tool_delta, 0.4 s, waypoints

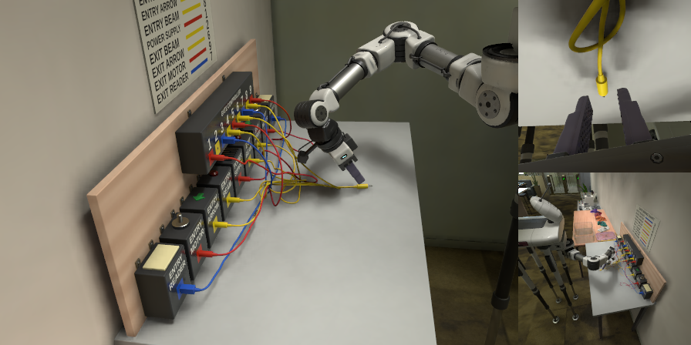R 210 601 1086, 52 85 11, -20 0 98, 28. Base. Camera 643, -4 47 88, 100 8 0

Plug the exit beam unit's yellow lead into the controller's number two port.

R504500528502503503500 B500500500
